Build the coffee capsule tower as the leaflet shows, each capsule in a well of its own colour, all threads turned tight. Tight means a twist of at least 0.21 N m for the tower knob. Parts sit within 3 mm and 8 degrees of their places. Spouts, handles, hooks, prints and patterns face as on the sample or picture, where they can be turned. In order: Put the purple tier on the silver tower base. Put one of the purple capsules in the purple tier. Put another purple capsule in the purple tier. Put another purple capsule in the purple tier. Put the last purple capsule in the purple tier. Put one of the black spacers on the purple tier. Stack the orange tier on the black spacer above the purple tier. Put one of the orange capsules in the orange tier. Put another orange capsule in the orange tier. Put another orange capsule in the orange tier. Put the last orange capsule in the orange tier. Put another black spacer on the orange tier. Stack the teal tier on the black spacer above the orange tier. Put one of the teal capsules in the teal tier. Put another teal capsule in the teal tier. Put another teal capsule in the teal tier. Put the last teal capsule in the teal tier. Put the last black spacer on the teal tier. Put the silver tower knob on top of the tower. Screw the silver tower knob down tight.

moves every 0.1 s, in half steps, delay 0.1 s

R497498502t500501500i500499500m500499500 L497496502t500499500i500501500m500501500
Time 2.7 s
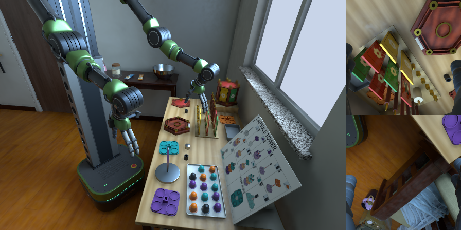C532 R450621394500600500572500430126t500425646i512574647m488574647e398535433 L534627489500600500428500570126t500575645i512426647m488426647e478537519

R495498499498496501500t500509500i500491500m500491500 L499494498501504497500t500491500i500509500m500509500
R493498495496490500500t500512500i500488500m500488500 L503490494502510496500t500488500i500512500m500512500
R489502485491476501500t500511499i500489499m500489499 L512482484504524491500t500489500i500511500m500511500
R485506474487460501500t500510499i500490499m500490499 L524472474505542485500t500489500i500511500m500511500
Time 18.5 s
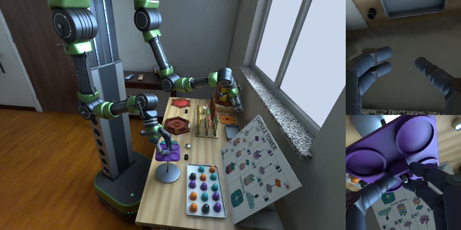C532 R495638405550586509528474593009t500484644i512515646m488505646e397612451 L600627485546586481538500592031t500524646i512477647m488477647e496604521

Rt500504499i500492497m500501500
hold
Rt500505499i500491497m500499500
Rt500506498i500491496
R498498501t500507498i500490496
R498502501500502500500
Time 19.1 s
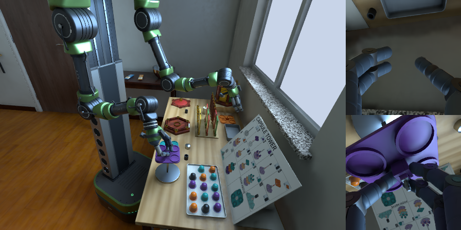C532 R495640405550586509528474593010t500484645i512515646m488505646e396612451 L600627485546586481538500592031t500524646i512477647m488477647e496604521

R498510501500504500500
R498526501500506500500
R498546501t500504499i500492497m500500499
R496564501498504501500
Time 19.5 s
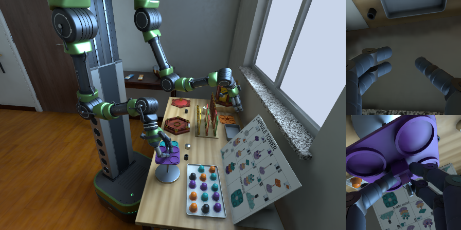C532 R495643405550586508530474592009t500484645i512515646m488505646e396612451 L600627485546586481538500592031t500524646i512477647m488477647e496604521

R496576501
R497582503m500500501
R497586503t500506498
R498582501t500507498i500491497m500499500
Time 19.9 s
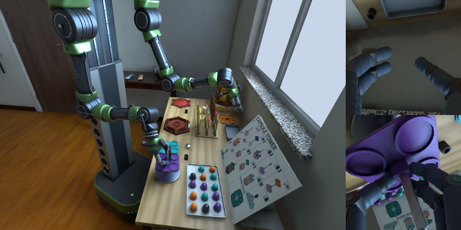C532 R495655405550586506531475592010t500483645i512515646m488506646e394612452 L600627485546586481538500592031t500524646i512477647m488477647e496604521

R498574501t500507497m500498499
R498560501i500490496
R496544501 L498498501
R496528501
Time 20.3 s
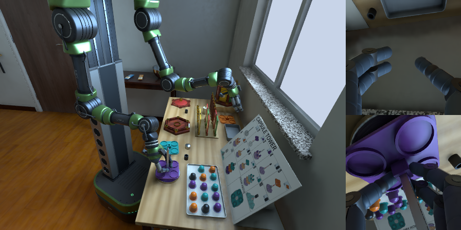C532 R495667405550586506531475592009t500484645i512515646m488505646e393612452 L600627485546586481538500592031t500524646i512477647m488477647e496604521

hold
hold
hold
hold
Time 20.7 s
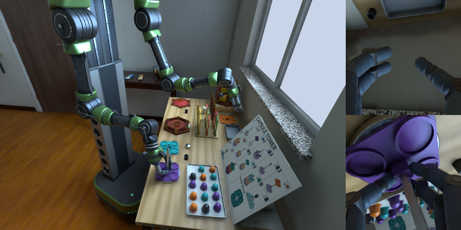C532 R495670405550586506531475592009t500484645i512515646m488505646e393612452 L600627485546586481538500592031t500524646i512477647m488477647e496604521

Rt500505498i500492497
R498498501t500502500i500497499m500499500
Rt500499500i500501500m500501500
Rt500498500i500502500m500502500
Rt500497500i500503500m500504500
Rt500496500i500504500m500505500
Rt500492500i500507500m500518500
Ri500504500m500517500
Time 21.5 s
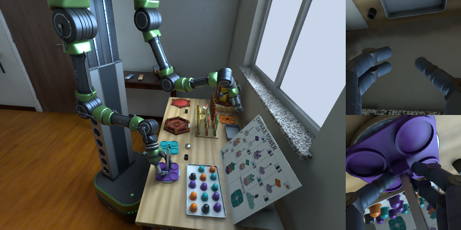C532 R495670405550586506531475592018t500480645i512520647m488510646e393612452 L600627485546586481538500592031t500524646i512477647m488477647e496604521

Rt500493501m500511500
Rt500494501
R498498501
R498490501t500495501
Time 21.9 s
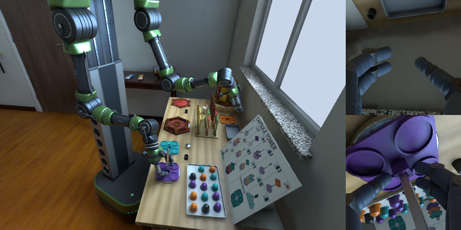C532 R495670405550586506531475592032t500475645i512523647m488523646e393612452 L600627485546586481538500592031t500524646i512477647m488477647e496604521

R496478501t500495501
R483464506501498502500t500497501
R465458509502494506500t500503500
R442464502504488511500t500505500
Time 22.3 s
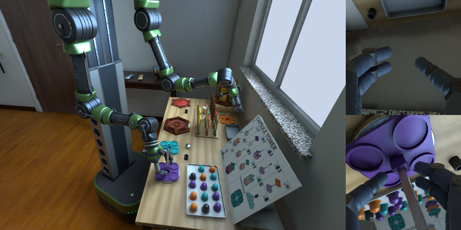C532 R494666406550587507531475592036t500470646i512523647m488523646e393612453 L600627485546586481538500592031t500524646i512477647m488477647e496604521

R429474483503486516500
R441484448502486520500t500503500
R466488414504486524500
R512488397502488527500
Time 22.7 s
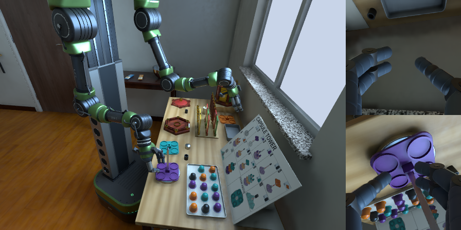C532 R484662402541590512526476594031t500475646i512523647m488523646e390611455 L600626485547586481538500592031t500524646i512477647m488477647e496604521

R555488398503488528500
R595488423501490529500
R619488452499492530500
R634488483497494528500
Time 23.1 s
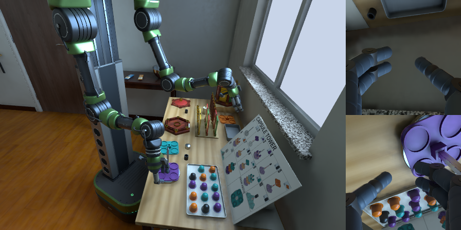C532 R493661386525595516523478595031t500476646i512523647m488523646e408612445 L600627485546586481538500592031t500524646i512477647m488477647e496604521

R638490503496496527500
R632494511495498525500
R620498513497498522500
R588508511497498516500
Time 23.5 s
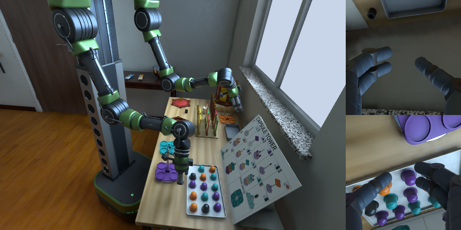C532 R515660386510598514524484596031t500476646i512523647m488523646e432606433 L600626485547586481538500592031t500524646i512477647m488477647e496604521

R553514508
R523514505499500504500
hold
hold
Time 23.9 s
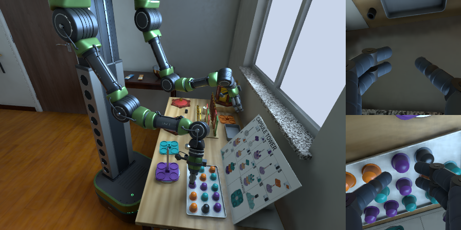C532 R524662387503599514524486596031t500476646i512523647m488523646e446600430 L600627485546586481538500592031t500524646i512477647m488477647e496604521

hold
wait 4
R499498498
hold
hold
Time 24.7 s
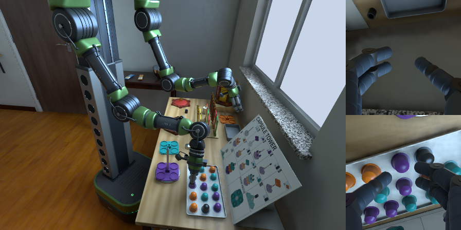C532 R524663387503599514524486596031t500476646i512523647m488523646e446600430 L600627485546586481538500592031t500524646i512477647m488477647e496604521

hold
hold
R497508503
R495520504
R495536504
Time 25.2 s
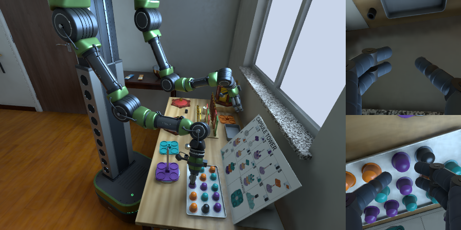C532 R524663387503599514525486596031t500476646i512523647m488523646e447599430 L600627485546586481538500592031t500524646i512477647m488477647e496604521

R495544504
R497542503
R499534503
R498520501
